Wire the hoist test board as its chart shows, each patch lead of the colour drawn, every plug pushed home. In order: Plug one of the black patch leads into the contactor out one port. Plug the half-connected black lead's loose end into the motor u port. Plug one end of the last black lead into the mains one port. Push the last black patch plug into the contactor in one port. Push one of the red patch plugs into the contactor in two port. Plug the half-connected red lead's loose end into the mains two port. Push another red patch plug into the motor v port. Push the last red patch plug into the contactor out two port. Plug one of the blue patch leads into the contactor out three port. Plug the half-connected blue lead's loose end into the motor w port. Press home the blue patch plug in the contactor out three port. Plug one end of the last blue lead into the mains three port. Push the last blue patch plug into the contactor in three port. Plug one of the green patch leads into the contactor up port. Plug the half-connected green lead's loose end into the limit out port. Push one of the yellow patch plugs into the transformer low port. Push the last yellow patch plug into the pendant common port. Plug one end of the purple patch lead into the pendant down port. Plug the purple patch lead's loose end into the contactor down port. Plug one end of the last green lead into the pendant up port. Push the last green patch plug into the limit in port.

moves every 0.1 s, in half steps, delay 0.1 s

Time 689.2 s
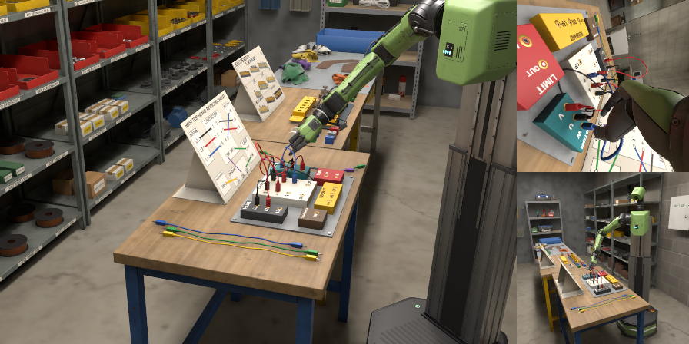C524 R537694746443580519466498406013t515527624i515567625m507543574r490540567e614609799

R543452474519508485500t501506499i501494499m500500499r500501498
R541454480522510491500t500503500i500497500m500500501r500501499
R543452484522512495500t500505499i500495499m499500500
R545448484520512497500t500501500i500499500m500500501r500500501
R551444482518512499500t500503499i500497499m500501500r500499500
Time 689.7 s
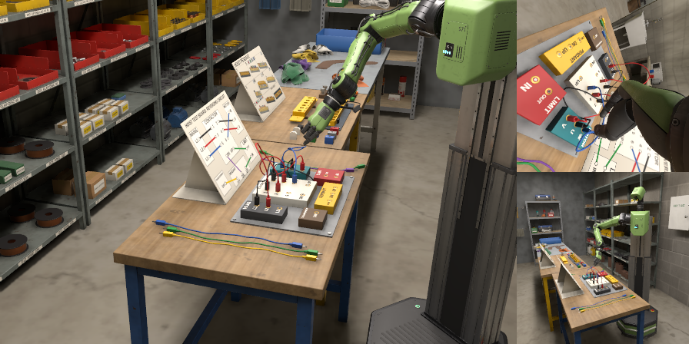C524 R548681741454581538459518411006t515532624i515562625m506543574r490541566e604596801

R555444480514510499500t500500501i500499501
R557462470502502500500t500503499i500496499m500500499r500500499
R552488456492494498500t500500501i500500501m499500500r500500501
R538508446482488503500t500504499i501496499r500501500
R522514441478486507500t500508498i501492498m500500498r500501498
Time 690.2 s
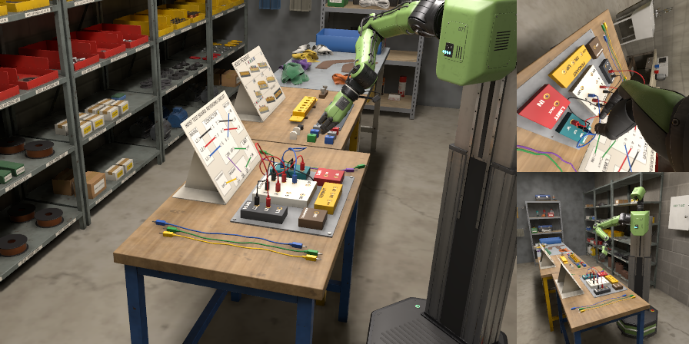C524 R562673733456580540457521412003t515534624i516560625m506544574r490540566e614605801

R510510444480490509500t500501500i500498500m500500501r499500500
R500506446486494511500t500505499i500495499m500500499r500500499
R494510446488498512500t500497501i500503501m500500501r500499502
R488518442489498514500t501505499i501495499m500500499r500500499
R481526433489498516500t500499501i500502501m500500501r500500501
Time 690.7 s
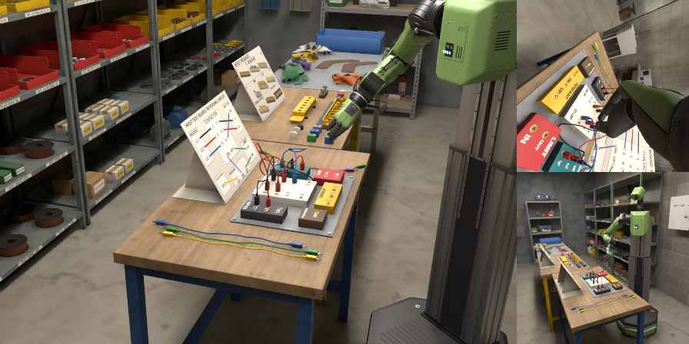C524 R563676718446580526461504408000t515538623i517554624m506544573r490540565e638631787

R473538431489498516500t500502500i500498500
R460558450492500512500t499498501i499503501
R449576478498504506500t500503499i500497499m500500499
R442582506502508498500t500498501i500502501m500500501
R441578524504510496500t500503499i500497499m500500499r500500499
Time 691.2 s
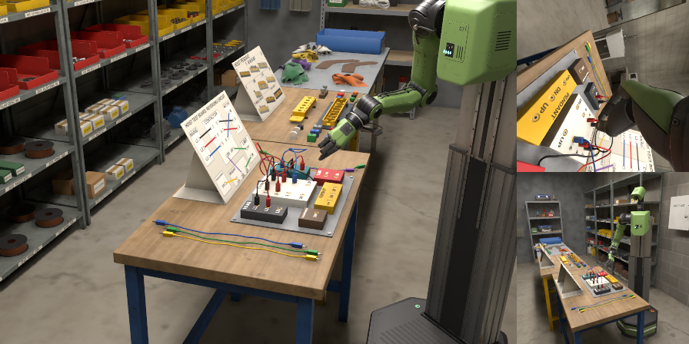C524 R552690706438575522460495408000t515539623i516554625m506544574r490540566e644649764

R447566528506510496500t500506498i501494498m500500497r500500497
R457554524504508496500t500499501i500502501m500500501r500500501
R467540517502508498500m500500501r500500501
R477528513502506498500
R488514506t500499500
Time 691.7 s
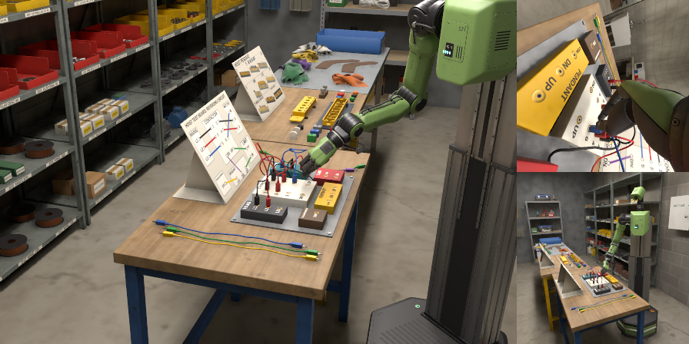C524 R541705712443577529453499412000t515538625i516556626m506544574r490540566e636651761

R496504502
hold
hold
R500500500t500496500i499503499
Rt500489500i499510499
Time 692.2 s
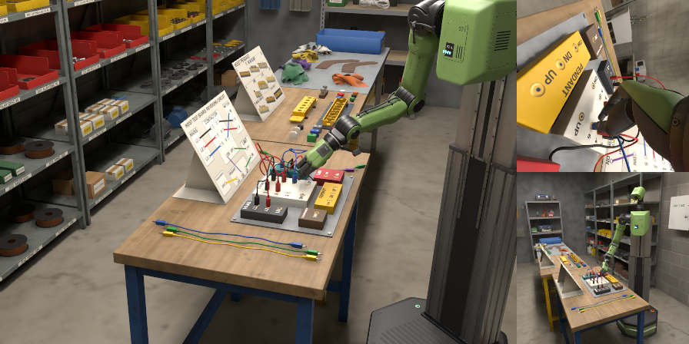C524 R540706712444577530453500412000t515538624i516556626m506544574r490540566e635651760

Rt500490500
hold
hold
hold
hold
R498500500
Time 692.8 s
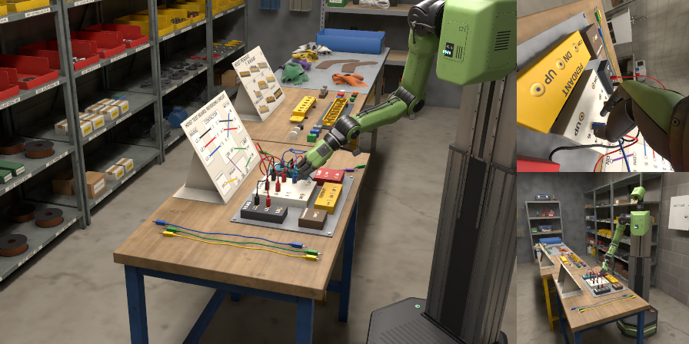C524 R540706713444577530453500412012t515527624i516566625m506544574r490540566e635651760

hold
R498502502
hold
R498500500
R498500500
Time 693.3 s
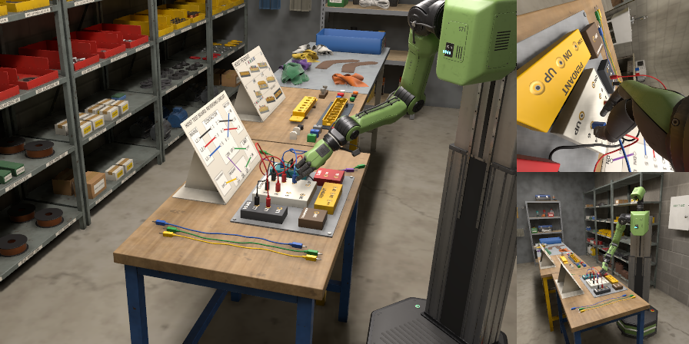C524 R539706713443577530453500412012t515527624i516566625m506544574r490540566e635651760

R496502502
R496502502500502500500
R496502500
R496500500
R496500502
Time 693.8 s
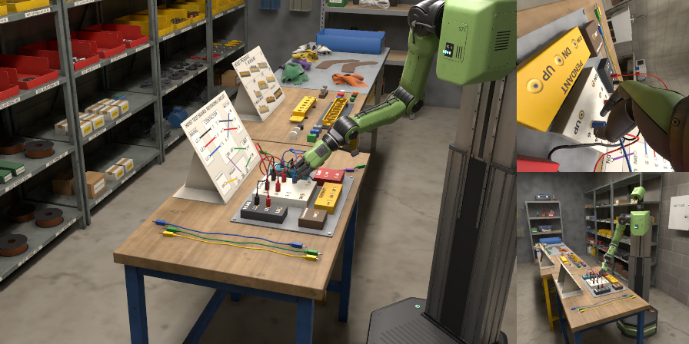C524 R538706713444577531452500412012t515527624i516566625m506544574r490540566e634651760

R496502502
R494502502
hold
R494502502500502500500
hold
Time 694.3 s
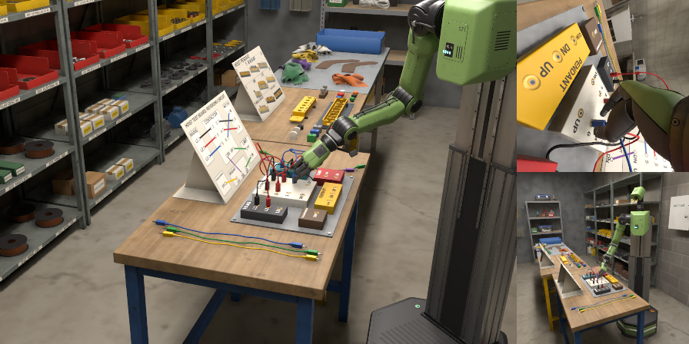C524 R537707714444577531451500413012t515527624i516566625m506544574r490540566e633651760

R496502502
R496502502
R494500502
R496500502
R496500502
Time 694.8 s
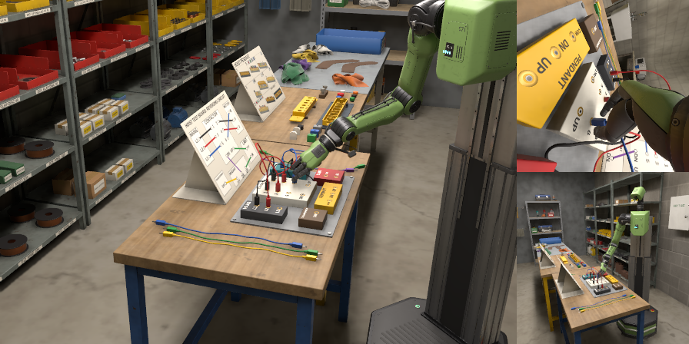C524 R536707714444577532451500413012t515527624i516566625m506544574r490540566e632651760

hold
R498502500
R498502500
R498500500500502500500
R498500502
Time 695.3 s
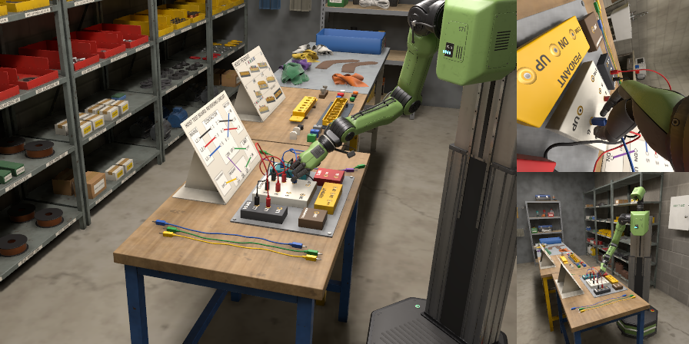C524 R535708715444577532450500413012t515527624i516566625m506544574r490540566e632651760

hold
R498500500
Rt500505500i500498500
Ri500497500
Rt500505500
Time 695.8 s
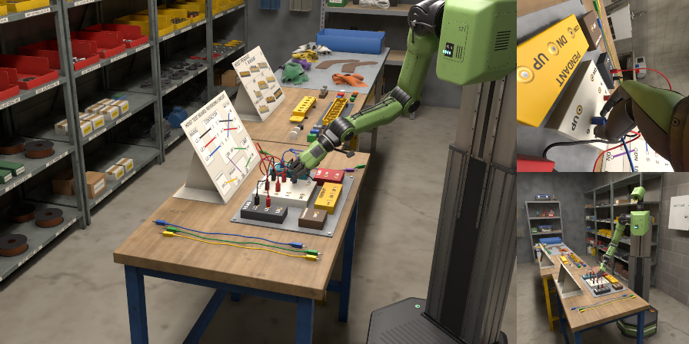C524 R535708715444577532450500413008t515531624i516564625m506544574r490540566e631651760

R500500500t500504500i500497500
Rt500504500i500497500
Rt500499500i500497500
Rt500501500i499500500
Rt501510497i501492497m500500499r500500499
Rt502519493i503484494m500500497r500500497
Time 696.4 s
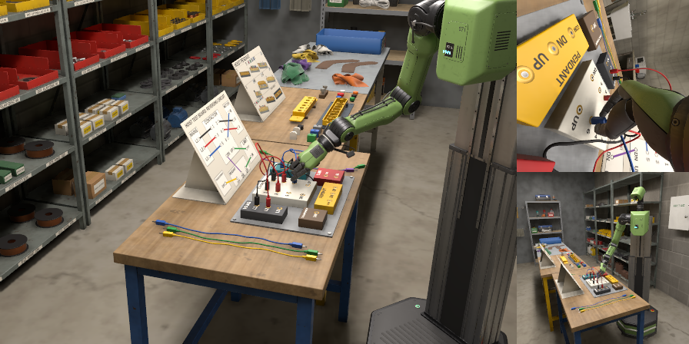C524 R535708715444577532450500413006t515532625i515562625m506544574r490540566e631651760

Rt502523491i504480492
Rt502521492m500500497r500500497
R502498498m500500497r500500497
R504498498m500500497
Rt503520492m500500497r500500497
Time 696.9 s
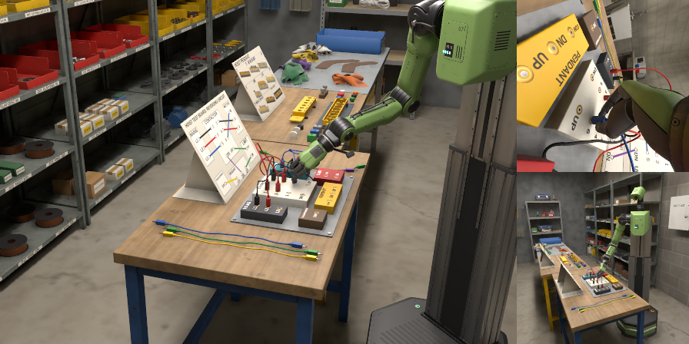C524 R535708715444577532450500413001t515536624i518559624m506544569r490540561e631651760

Rm500500497r500501497
hold
Rt504520492m500500497r500501498
hold
Ri501482493m500501497r500501498
R502498500500500500500t505524490i502479491
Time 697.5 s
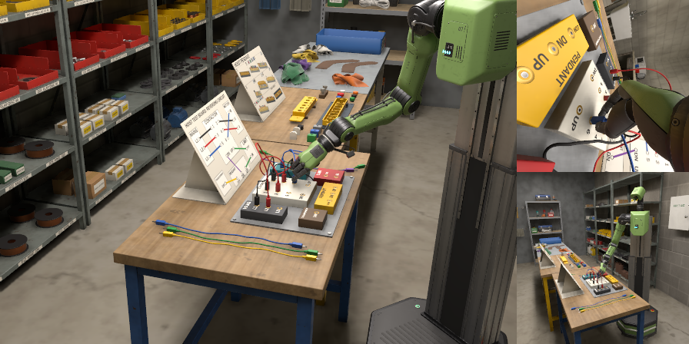C524 R535708715444577532450500413001t515536624i518559624m506544564r490542557e631651760

R504500502498500500500t505528487i503475488r500501499
R504502506494502502500t506529486i503474487
R506508508t506530486i501473486
R506510506i503473487
R508512506502500498500
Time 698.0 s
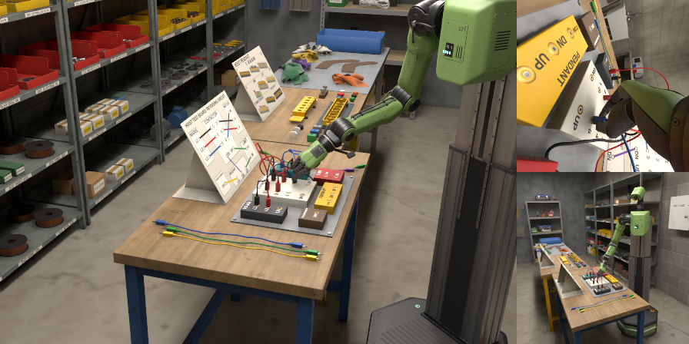C524 R535708715443577529450496414000t514537624i516559624m506545563r490543556e632651761

R508512506
R506514506502502496500
R504514508
R504514508
Rt510529486i505473487
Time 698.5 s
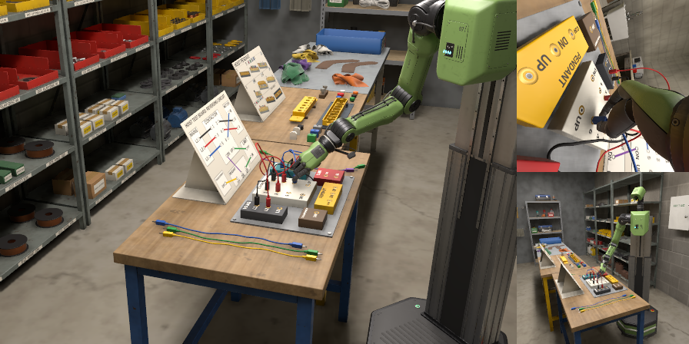C524 R536708715444577530450496414000t513538623i516559624m506545563r490543556e632651761

hold
hold
R502506504502500498500
R500498502500500500500t508522491i504479492
R498496502t502508498i501493498
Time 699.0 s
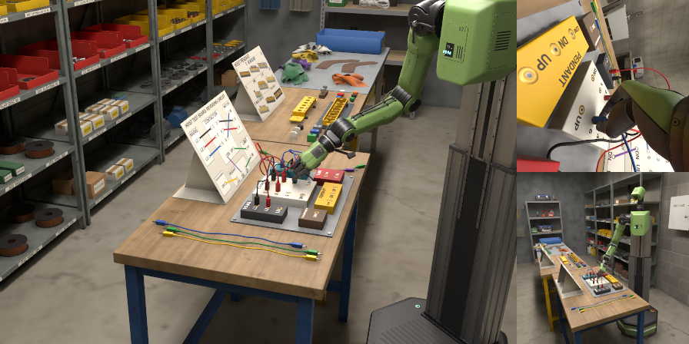C524 R535708715444577529450496414000t515537624i517559624m506545563r490543556e632651761

Rt499500500i499501500
Rt498498500i497502500
Rt499497499i499503499
Rt500496499i500503499
Rt500493500i499505500m500499505r500498504
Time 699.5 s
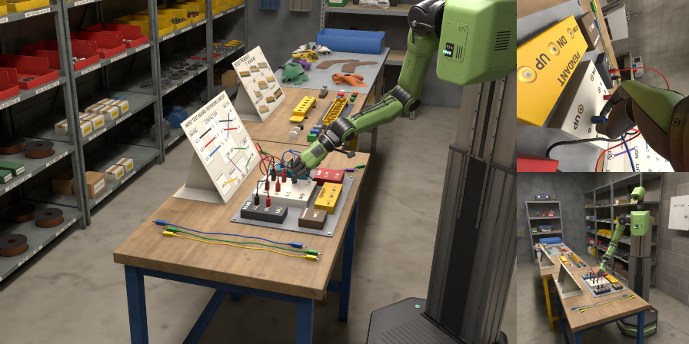C524 R535708716444577530450496414006t514534623i516564624m506545563r490543556e632651762

Rt501494501i500505501m500499504r500497506
Ri500502501m500499504r500497507
Ri500499501m500500507r500499506
Rm500500506
R502500498m500500505
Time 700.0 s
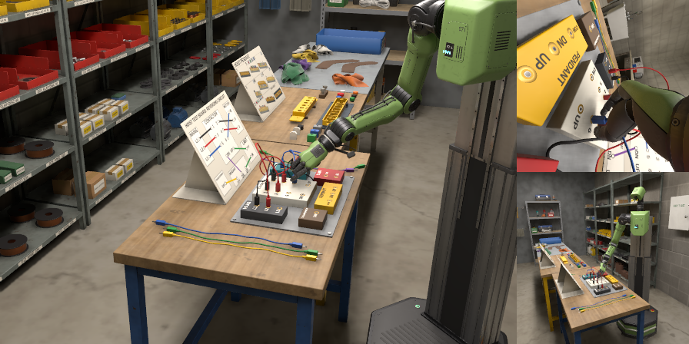C524 R535708716444577530450496414013t515528624i515567626m506543571r490540565e632651762

Rr500501501
Rm500500502
R502500498502500500500
hold
R502498498
R502498498500500500500
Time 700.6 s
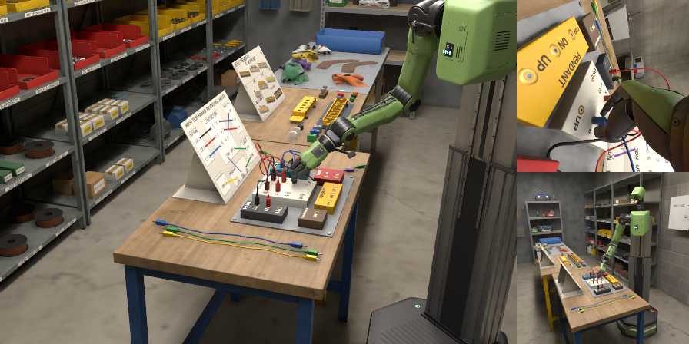C524 R536708715444577530450497414012t515528624i515567626m506543574r490540566e632651761

R504500498
hold
R504500498502500500500
hold
R504500496
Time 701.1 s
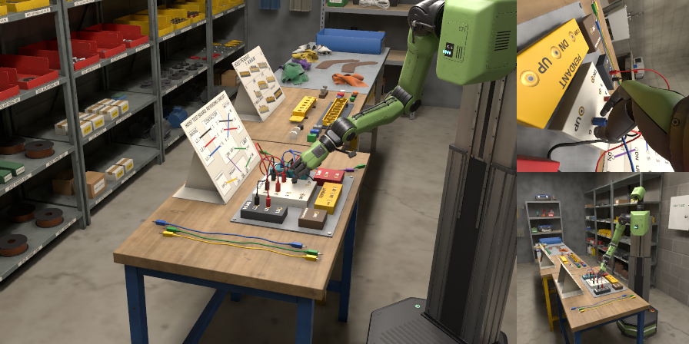C524 R536708715444577530450498413012t515528624i515567626m506543574r490540566e633651761

R504498496502500500500
hold
R502500498
R504500498500500500500
hold
